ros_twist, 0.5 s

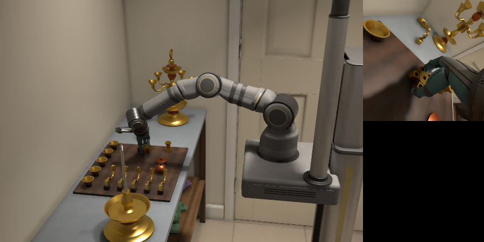R 597 -140 34, 0 0 -100, -6 -100 0, 47, tips 13 9 105, 19 70 105, 6 68 105. Base. Camera 146 1336 857, 17 -89 -42, -98 -18 -2

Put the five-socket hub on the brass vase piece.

twist: {linear: {x: -0.038, y: 0.125, z: 0.125}, angular: {x: 0.07, y: 0.00, z: 0.43}}
gripper: {position: 0.032}
thumb: {thumb_x: 0.000, thumb_y: 0.000, thumb_z: 0.000}
index: {index_x: 0.000, index_y: 0.000, index_z: 0.000}
middle: {middle_x: 0.000, middle_y: 0.000, middle_z: 0.000}
cmd_vel: {linear: {x: 0.000, y: 0.000}, angular: {z: 0.000}}
